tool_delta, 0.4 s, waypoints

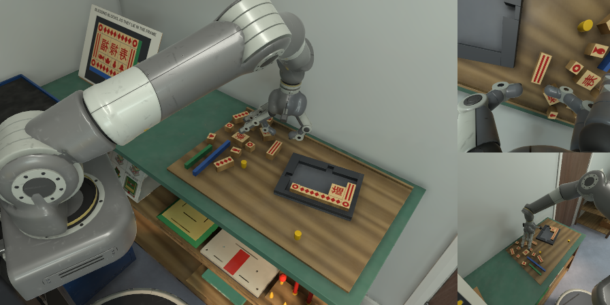R 167 736 864, -3 100 0, -96 -3 28, 39, tips 0 -32 158, 30 124 157, 0 30 160, -30 125 157. Camera 805, 0 68 73, 100 0 0

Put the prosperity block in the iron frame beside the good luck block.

R452555513500502442501t500500500i500500500m500500500r500500500
